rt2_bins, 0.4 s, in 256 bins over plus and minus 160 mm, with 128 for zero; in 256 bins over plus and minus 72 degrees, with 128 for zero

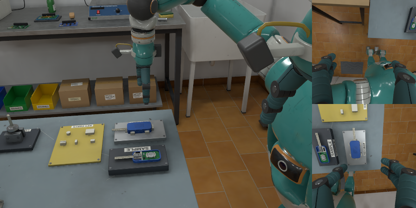R 442 -267 131, 1 -5 -100, 1 -100 5, 79, tips 0 -48 146, 12 48 146, -12 48 146. L 301 218 310, 0 0 -100, 0 -100 0, 126, tips 0 75 145, 12 -74 147, -12 -74 147. Base. Camera 467 421 507, -7 -85 -53, -100 9 -2

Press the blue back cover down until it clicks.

0 113 128 147 132 128 128 92 128 128 128 128 128 128 128 128 128 128 128 128 128 128 128 0 128 128 128 128 128 128 128 128 128 128 128 128
